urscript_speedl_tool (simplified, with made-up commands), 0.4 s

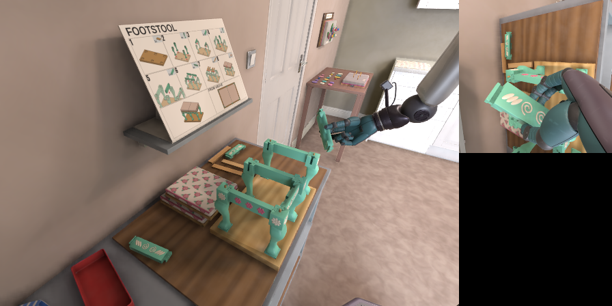R 318 341 656, -99 14 -1, 11 79 61, 33, tips 15 22 124, 24 70 125, 6 70 125, -10 43 56, -22 42 51. Base. Camera 659, 1 55 84, 100 -1 0

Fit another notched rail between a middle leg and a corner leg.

speedl(in_tool([-0.063, 0.005, 0.043, -0.07, 0.51, 0.50]), a=5)
rq_move(206)
set_thumb([0.000, 0.000, 0.000])
set_index([0.000, 0.000, 0.000])
set_middle([0.000, 0.000, 0.000])
set_ring([0.000, 0.000, 0.000])
set_little([0.000, 0.000, 0.000])
set_base([0.000, 0.000, 0.000])
